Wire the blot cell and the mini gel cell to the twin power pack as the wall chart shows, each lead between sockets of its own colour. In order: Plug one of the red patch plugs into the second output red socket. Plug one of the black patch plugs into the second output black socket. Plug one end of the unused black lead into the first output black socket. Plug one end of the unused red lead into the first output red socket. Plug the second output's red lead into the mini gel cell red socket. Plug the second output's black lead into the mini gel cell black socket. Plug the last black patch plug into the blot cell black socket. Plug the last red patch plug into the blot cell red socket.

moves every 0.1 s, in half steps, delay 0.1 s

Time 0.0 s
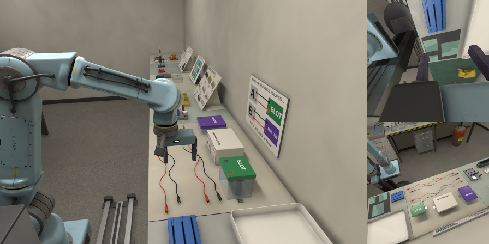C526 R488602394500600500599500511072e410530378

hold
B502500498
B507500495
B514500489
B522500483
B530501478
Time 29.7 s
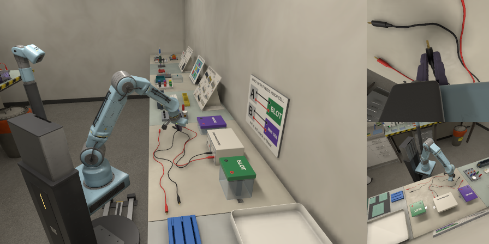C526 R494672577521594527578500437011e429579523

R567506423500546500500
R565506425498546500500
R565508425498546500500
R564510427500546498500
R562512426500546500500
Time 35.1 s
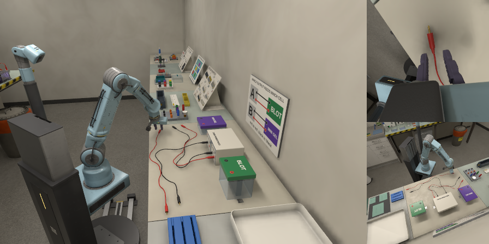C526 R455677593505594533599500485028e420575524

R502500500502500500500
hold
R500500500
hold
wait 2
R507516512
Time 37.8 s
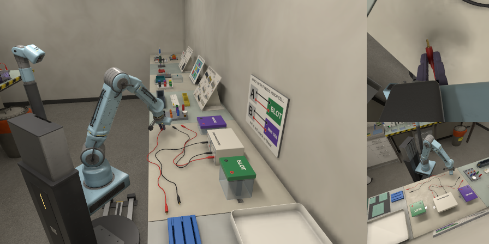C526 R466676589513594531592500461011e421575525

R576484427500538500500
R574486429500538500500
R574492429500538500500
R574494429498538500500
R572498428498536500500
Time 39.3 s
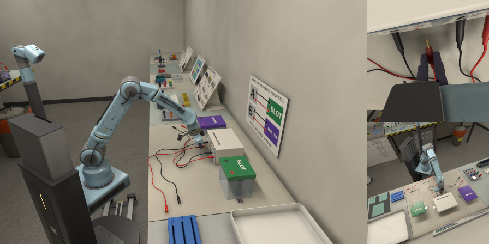C526 R524675531534594505514500401011e438584518

R506502493
hold
hold
hold
hold
hold
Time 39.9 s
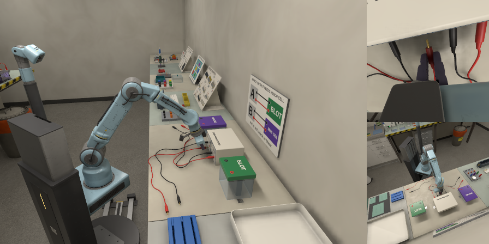C526 R525676530534594504512500401011e439585518

R500504516
R499510531
R503510533498502500500
R509506525
R517504516
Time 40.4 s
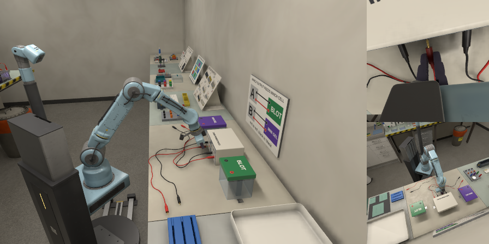C526 R526677536534594504511500401011e440586521

R527504506
R530500503
R532500503
R526500502
hold
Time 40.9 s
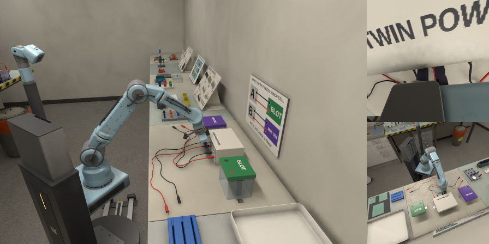C526 R531678537532595503511500401011e445590523

R516498502501498494500
hold
hold
hold
R508498500
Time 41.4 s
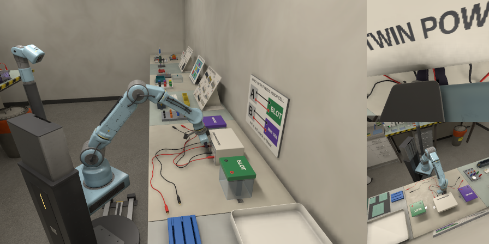C526 R531678537532595504511500401011e445590523

R502498499501500494511
R500498498
hold
R500500498
hold
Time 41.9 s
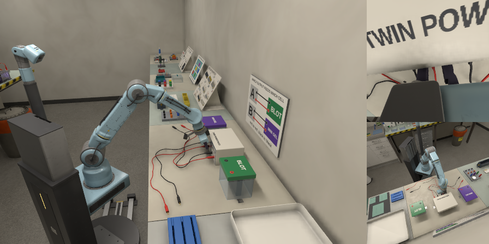C526 R531678537534594504511501401022e444589523

hold
R491478504500490500500
R480460514500476500500
R473462535500462500500
R473478555500450500506
R473488565500446500500
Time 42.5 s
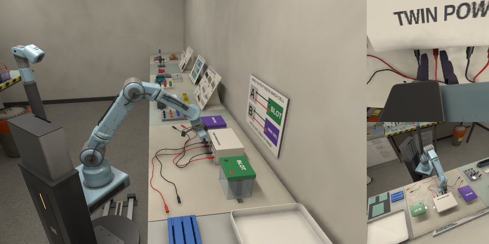C526 R527671541533594510528500404022e440586520

R472492569500444500500
R471496571500444500500e510506484
R472496567500444500500e514510485
R472500567502444500500e518512494
R471502571502442500500e521514499
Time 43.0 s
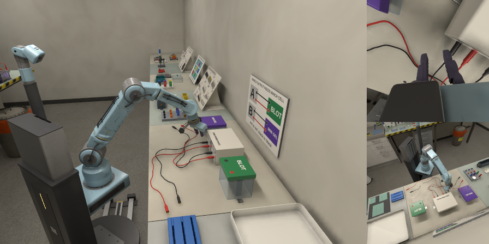C526 R520669560524594525573500431028e441586516

R472504569500444500500e524518502
R470508567500444500500e527522506
R470508567500444500500
R471510565500444500500
R470512567502442500500
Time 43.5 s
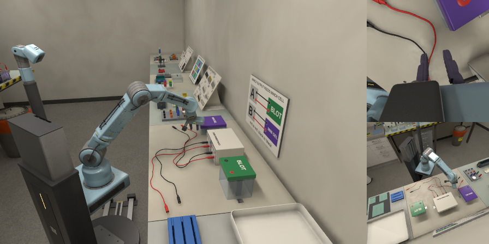C526 R512671579508594533598500479028e448591517

R473514565502444500500
R473514564500444500500
R471514563500444500500
R471516563500446500500
R474516560500448500500
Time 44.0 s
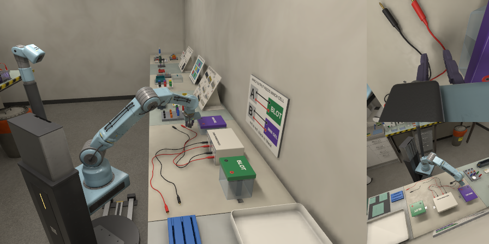C526 R504674597489594532594500533028e456601525

R479514548500458500500
R485510531500472500500
R492504517502484500500
hold
R500498498500500500500
